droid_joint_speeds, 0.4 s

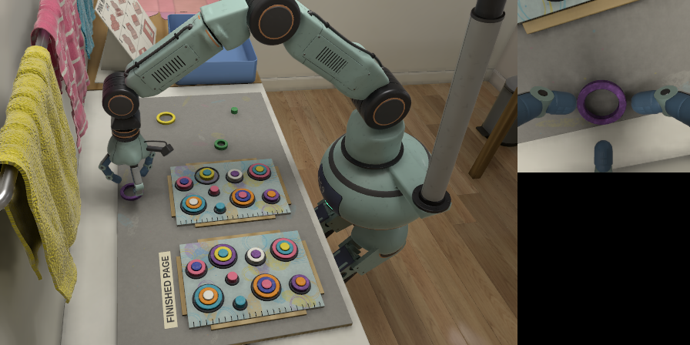R joints 4 38 79 1 53 -45, 566 -39 52, 0 1 -100, 77 64 1, 54, tips 0 -35 136, 30 18 136, -30 17 137. Torso joints 212. Base. Camera 571 775 839, -28 -68 -68, -95 30 9

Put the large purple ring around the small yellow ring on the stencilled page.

[0.01, 0.06, -0.07, 0.00, 0.01, 0.02, 0.62, 0.000, 0.000, 0.000, 0.000, 0.000, 0.000, 0.000, 0.000, 0.000, 0.000, 0.000, 0.000, 0.000]
